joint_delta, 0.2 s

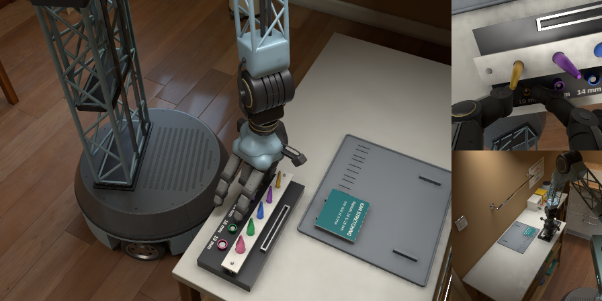R joints 53 59 -1 108 7 13 67, 416 -477 50, 1 1 -100, -61 -79 -1, 9, tips 0 -17 175, 30 106 170, 0 15 178, -30 105 171. Torso joints 664. Base. Camera 406 -1126 881, -7 66 -75, 100 10 0

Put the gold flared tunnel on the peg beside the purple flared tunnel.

R500494499503500503500502t500498500i500501500m500500500r500500500 B500500500
